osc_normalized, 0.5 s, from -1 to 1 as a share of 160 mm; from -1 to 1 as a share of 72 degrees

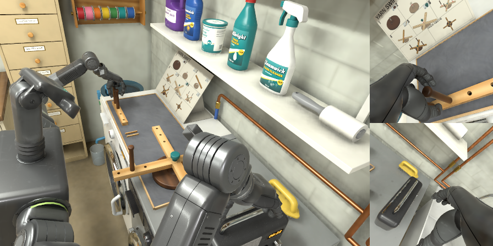R 438 -399 334, 0 0 -100, 100 0 0, 96, tips 15 -12 123, 21 106 124, 4 106 125, -13 107 122, -28 104 102. L 405 572 117, 0 0 -100, -99 -16 0, 37, tips 15 -21 125, 23 -73 125, 6 -73 125, -10 -40 66, -21 -39 60. Base. Camera 167 -611 762, 41 72 -57, 89 -44 8

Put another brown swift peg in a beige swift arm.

[0.000, 0.000, 0.000, 0.000, 0.000, 0.000, -1.00, 0.000, 0.000, 0.000, 0.000, 0.000, 0.000, 0.000, 0.000, 0.000, 0.000, 0.000, 0.000, 0.000, 0.000, 0.000, 0.006, -0.009, 0.005, 0.000, 0.000, 0.000, 0.36, 0.006, -0.050, 0.000, -0.011, 0.016, 0.007, -0.013, 0.018, 0.006, 0.000, 0.000, 0.000, 0.000, 0.000, 0.000, 0.000, 0.000, 0.000]
